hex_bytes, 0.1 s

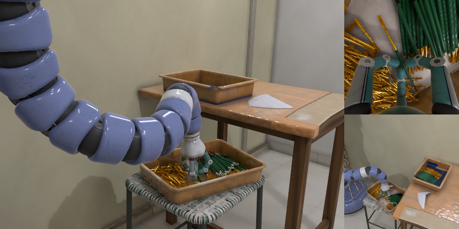R 86 567 1088, 13 99 5, 74 -7 -67, 13, tips 0 -14 132, 14 9 132, -12 6 131. Camera 1124, 0 29 96, 100 0 0

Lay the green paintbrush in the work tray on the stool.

8028127E9800800800E26800800800800800800800800800
